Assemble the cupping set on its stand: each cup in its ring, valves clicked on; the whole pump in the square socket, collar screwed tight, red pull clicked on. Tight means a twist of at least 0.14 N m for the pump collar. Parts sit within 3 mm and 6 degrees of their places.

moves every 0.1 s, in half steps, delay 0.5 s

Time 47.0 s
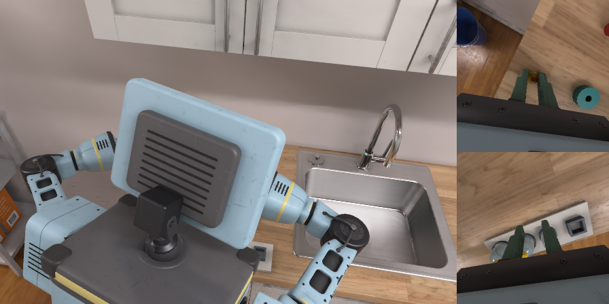C545 R516737411502600507592501460030e579693367 L429759484497595532600500509018e365703426

R527510527489532511500 L518454482500508500500
R527510527489532511500 L534448464500514500500
R527508529489534513500 L547444450498520500500
R528508531489534513500 L554438444498524500500
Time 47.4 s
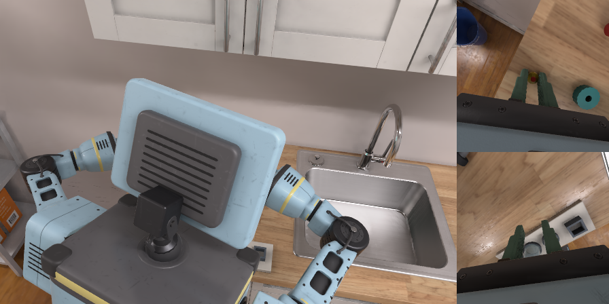C545 R522739417496600495579500439030e579695367 L429759484497595532600500509018e365702426

R528510531491532513500 L557440437498528500500
R528510531494532515500 L561444433500530500500
R528508533494534517500 L565452430500532500500
R530508535494534517500 L566462428498536500500
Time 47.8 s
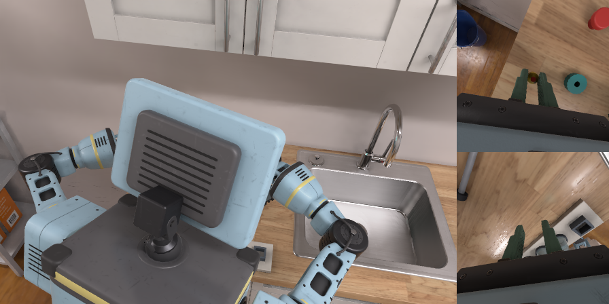C545 R528741423487598489564500423030e579697366 L433751479499595532600500503018e365700426

R530510535496532515500 L568472426498536500500e539494524
R530510537496532515500 L568484424500536500500
R531508539498532516500 L570490424500536500500
R535510542500534516500 L570498424498536500500
